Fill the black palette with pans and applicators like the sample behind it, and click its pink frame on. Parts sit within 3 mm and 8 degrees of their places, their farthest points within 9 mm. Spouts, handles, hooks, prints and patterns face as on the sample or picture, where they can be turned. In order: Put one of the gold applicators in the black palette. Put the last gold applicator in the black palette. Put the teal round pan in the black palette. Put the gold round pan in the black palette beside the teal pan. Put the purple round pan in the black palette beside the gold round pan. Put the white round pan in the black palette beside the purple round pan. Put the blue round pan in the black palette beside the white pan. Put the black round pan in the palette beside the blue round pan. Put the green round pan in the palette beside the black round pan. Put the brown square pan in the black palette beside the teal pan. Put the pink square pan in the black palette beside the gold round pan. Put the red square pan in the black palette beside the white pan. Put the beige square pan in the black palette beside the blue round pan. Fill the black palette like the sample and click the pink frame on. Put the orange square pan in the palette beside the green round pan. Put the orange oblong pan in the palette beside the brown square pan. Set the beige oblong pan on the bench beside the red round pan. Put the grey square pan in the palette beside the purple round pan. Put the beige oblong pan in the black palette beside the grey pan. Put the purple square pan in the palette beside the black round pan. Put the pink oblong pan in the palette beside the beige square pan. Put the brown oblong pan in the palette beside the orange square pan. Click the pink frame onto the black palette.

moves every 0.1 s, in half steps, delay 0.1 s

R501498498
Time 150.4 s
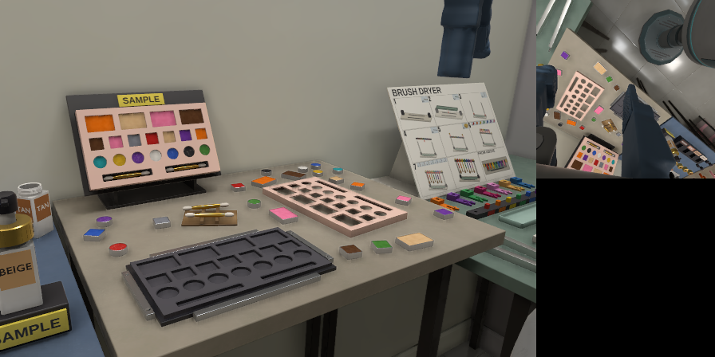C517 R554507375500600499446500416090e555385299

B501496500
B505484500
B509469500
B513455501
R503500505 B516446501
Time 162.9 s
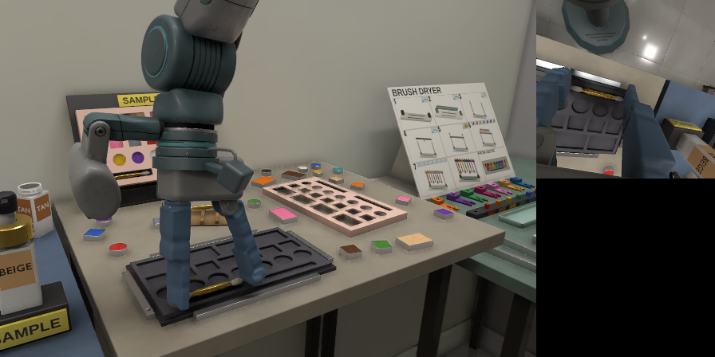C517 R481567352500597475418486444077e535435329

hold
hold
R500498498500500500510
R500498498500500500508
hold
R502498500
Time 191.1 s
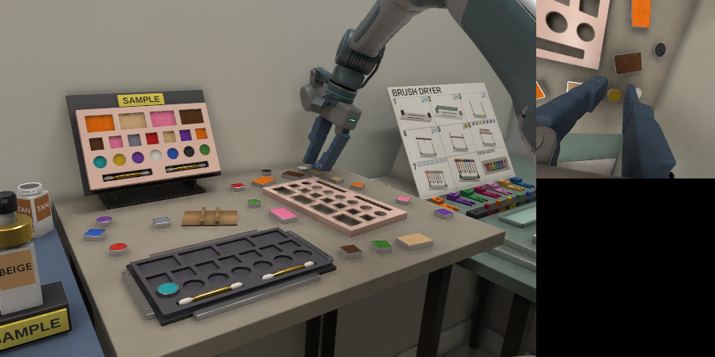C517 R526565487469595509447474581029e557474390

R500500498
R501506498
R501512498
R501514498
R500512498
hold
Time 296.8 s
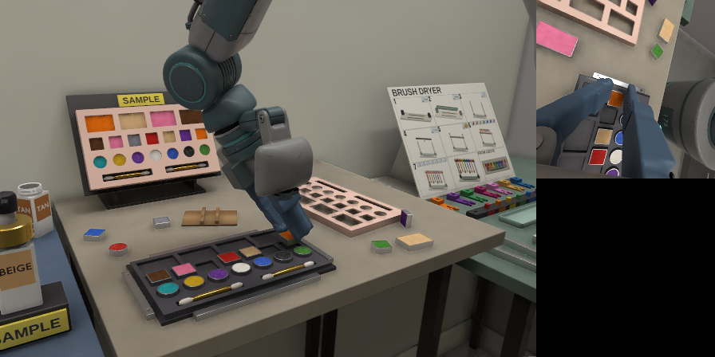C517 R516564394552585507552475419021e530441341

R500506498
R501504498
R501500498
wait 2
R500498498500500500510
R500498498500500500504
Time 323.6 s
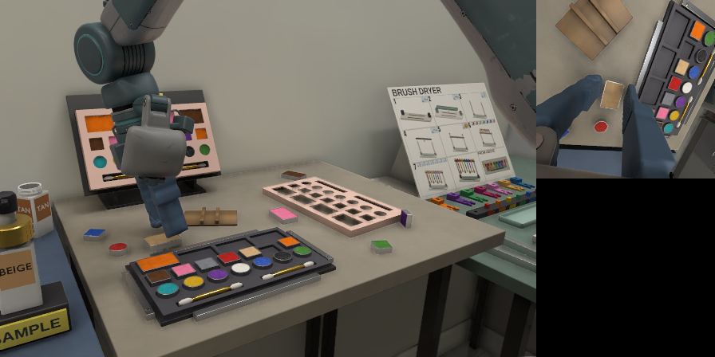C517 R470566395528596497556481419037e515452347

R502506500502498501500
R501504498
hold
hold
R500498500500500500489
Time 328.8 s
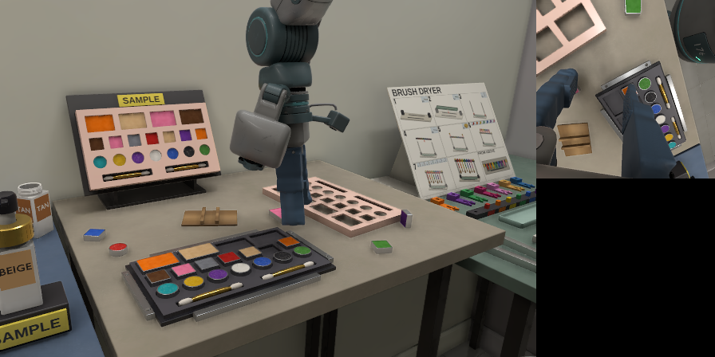C517 R514562398510599487478489403070e545437343

R553496522507540503500
R553496522506540501500
R550498521506540501500
R551498523504540501500
R553498522506540501500
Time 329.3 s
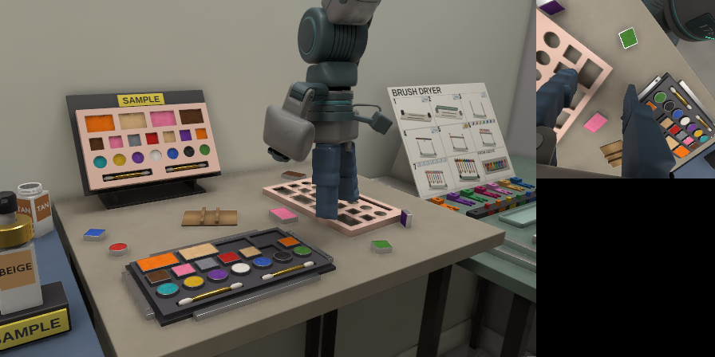C517 R527562404503599489446492416070e552436343

R553496522506540501500
R550498521506542499500
R550496521506542499500
R551498523506540499500
R553496522506540499500
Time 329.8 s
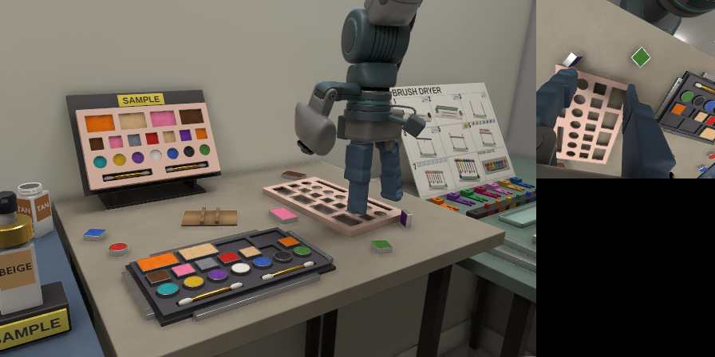C517 R540562410499600493419495441070e558435344

R553498522505540497500
R553498522505540497500
R550498521505540497500
R543498518505534497500
R534498513505528497500
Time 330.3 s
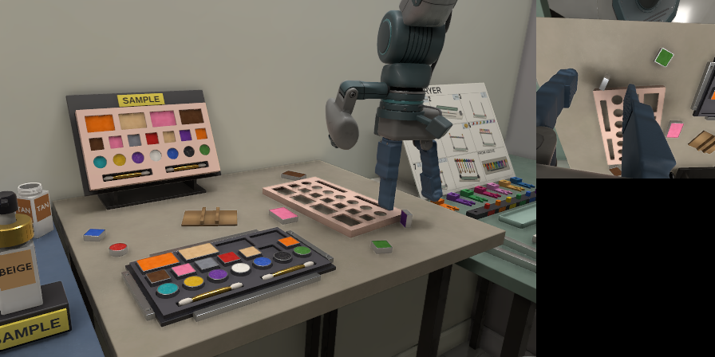C517 R553562417499600497404498473070e562435346

R523500509503518497500
R514502505502510500500
R506502501
R503500497500502500500
hold
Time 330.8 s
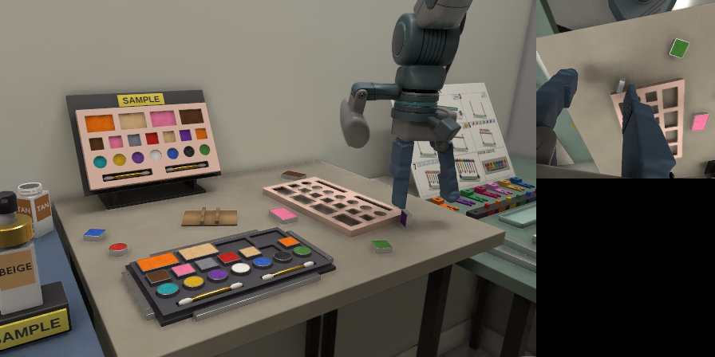C517 R559562419500600500401500488070e564436347

hold
R500506498
R500514498
R500516498
R501508498502500500500
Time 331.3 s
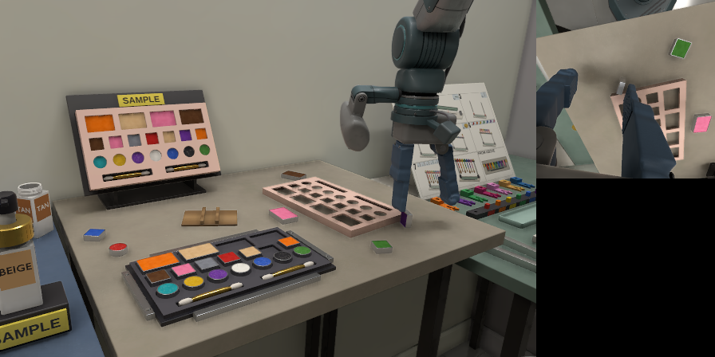C517 R559564419500600500401500489070e564436348

R507502496
R512498497
R514498499
R513498501
R512498499
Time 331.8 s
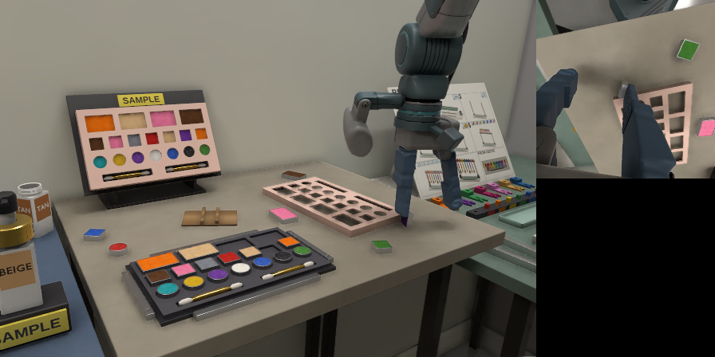C517 R560566419500600500401500489070e564437349

R512496499
R512496499
R510496500500500500481
R508488498
R501478498
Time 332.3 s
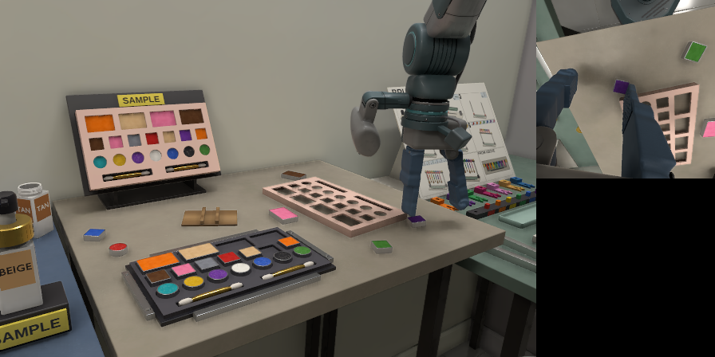C517 R563566420500600500401500489070e566437349

R493474496
R486476495
R482484494
R483490496
hold
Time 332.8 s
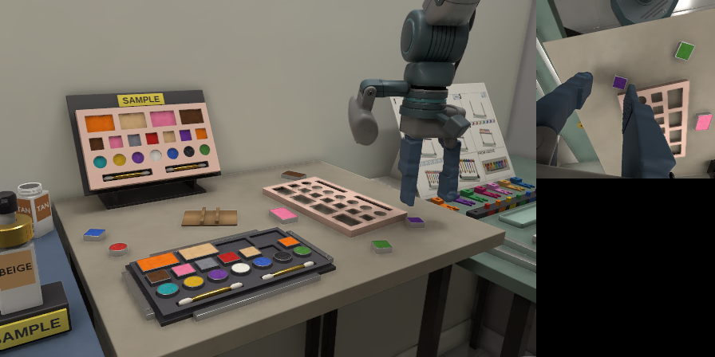C517 R561561420500600500401500489051e565435346

R497496497
hold
hold
R501500496497500503478
R501502496494498508500
R504506493489498513500
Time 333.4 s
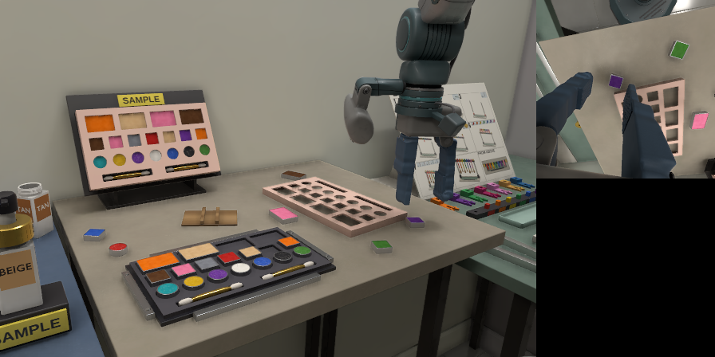C517 R560561419500600499401500489051e565435346

R508508490484496518500
R507510486479496524500
R507510486479496524500
R505508488482498519500
R506506490485500514500
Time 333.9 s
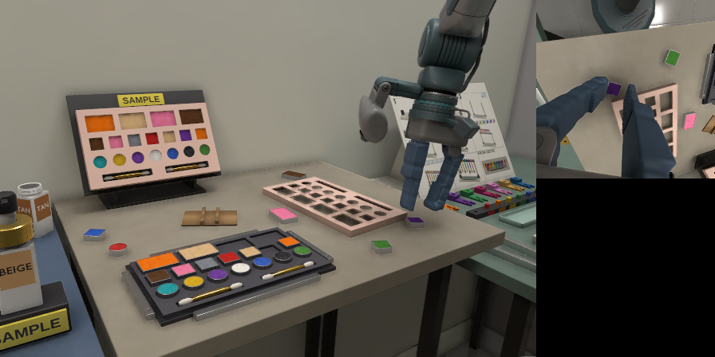C517 R561563417484597484403482487029e569439354

R502504491490500511500
R503502493495500505500
R501500496499500502500
hold
hold
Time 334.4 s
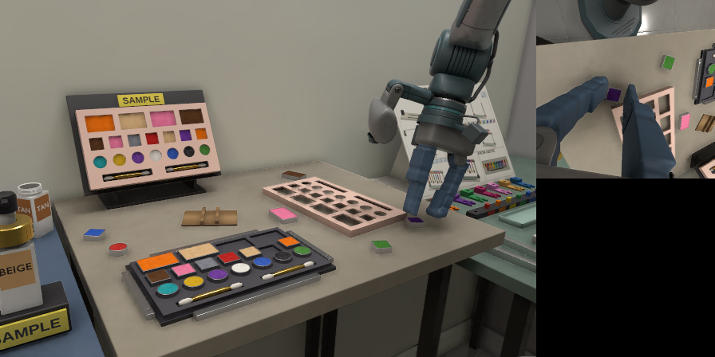C517 R562565416476594477404473489029e571442358

hold
R501506496
R501512496
R501516496498500500500
R501512498
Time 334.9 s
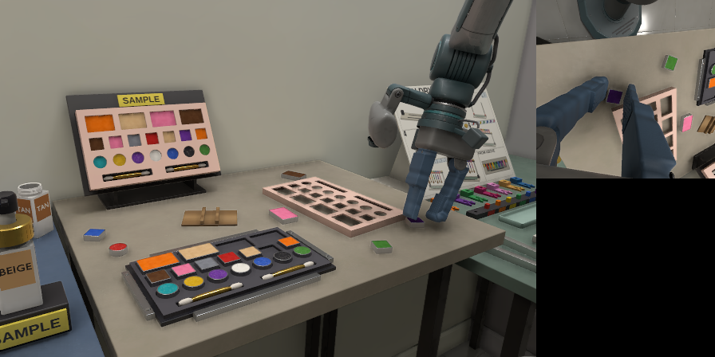C517 R562567416476594477404473489029e572443359

R501506498
R500502498
hold
hold
R501498498502500500489
hold
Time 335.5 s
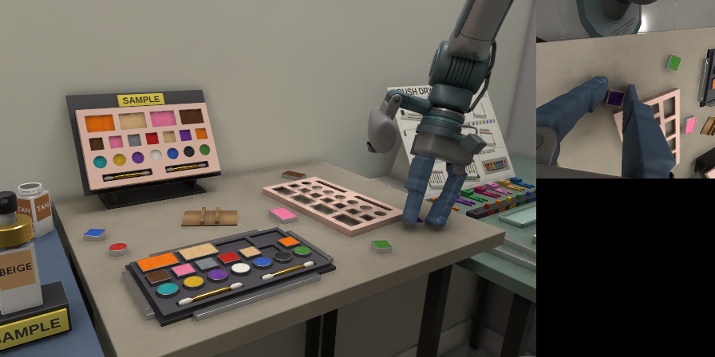C517 R562569416476594476404473489029e572444361

hold
hold
hold
R500496498500500500495
hold
